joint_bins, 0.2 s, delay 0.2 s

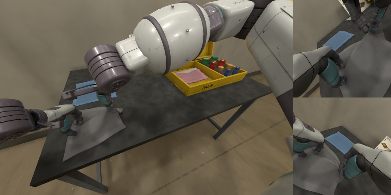R joints -32 144 74 133 62 -75 94, 602 8 103, 0 0 -100, 99 16 0, 0, tips 24 49 152, 29 68 154, 8 62 155. L joints 123 66 -94 137 50 -68 66, 612 176 22, 2 0 -100, -97 24 -2, 34, tips 21 -29 153, 30 -83 154, 6 -85 154. Torso joints 278. Base. Head -22 42. Camera 255 -31 434, 69 -28 -67, -37 -93 0

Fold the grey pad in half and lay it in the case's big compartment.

128 128 128 128 128 128 128 0 128 128 128 128 128 128 128 128 128 128 128 128 128 128 128 128 0 129 116 123 128 137 125 128 134 126 128 128 128 128 128 128
